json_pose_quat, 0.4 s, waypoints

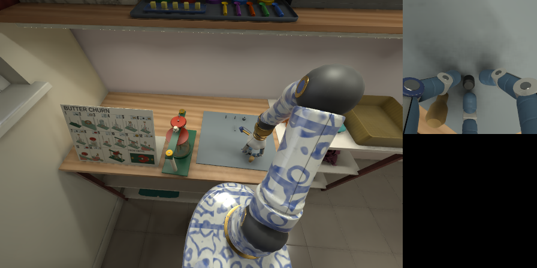R 422 -78 26, 0 0 -100, 34 -94 0, 27, tips 0 -21 147, 19 10 147, -18 11 147. Base. Camera 13 156 736, 58 4 -81, 7 -100 0
{"arm": {"position": [0.422, -0.078, 0.026], "rotation": [0.000, 0.985, 0.171, -0.002], "gripper": 0.027, "thumb": [0.000, -0.021, 0.147], "index": [0.019, 0.010, 0.147], "middle": [-0.018, 0.011, 0.147]}, "base": [0.000, 0.000, 0.000]}

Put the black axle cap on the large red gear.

{"arm": {"position": [0.422, -0.078, 0.021], "rotation": [0.001, 0.985, 0.171, -0.001], "gripper": 0.017, "thumb": [0.000, -0.016, 0.147], "index": [0.015, 0.008, 0.147], "middle": [-0.013, 0.008, 0.147]}}
